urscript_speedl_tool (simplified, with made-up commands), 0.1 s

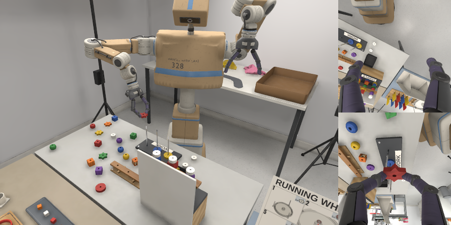R -137 637 1111, 32 90 -30, 68 0 74, 29, tips 0 -24 145, 0 22 146. L 336 346 1003, 0 100 -3, 99 0 -11, 126, tips 0 75 146, 0 -74 147. Base. Camera 1630, 1 49 87, 100 -1 0

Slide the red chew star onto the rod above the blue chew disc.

right: speedl(in_tool([-0.043, 0.003, 0.005, 0.33, 0.00, 0.69]), a=5)
right: rq_move(225)
right: set_thumb([0.000, 0.000, 0.000])
right: set_index([0.000, 0.000, 0.000])
left: speedl(in_tool([0.000, 0.000, 0.000, 0.00, 0.00, 0.00]), a=5)
left: rq_move(0)
left: set_thumb([0.000, 0.000, 0.000])
left: set_index([0.000, 0.000, 0.000])
set_base([0.000, 0.000, 0.00])
